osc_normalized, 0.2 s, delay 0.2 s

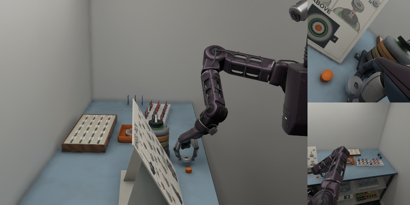R 456 12 931, 0 0 -100, 100 0 0, 34, tips 13 16 105, 20 62 105, 6 63 105, -8 33 50, -18 34 45. Base. Camera 385 1322 1492, 14 -95 -26, -99 -15 2

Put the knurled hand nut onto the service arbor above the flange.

[0.006, 0.003, 0.290, 0.002, 0.000, 0.013, 0.54, 0.000, 0.014, -0.007, -0.002, -0.016, -0.002, 0.000, -0.005, -0.006, -0.006, 0.006, -0.005, -0.001, 0.007, 0.000, 0.000, 0.000, 0.000]
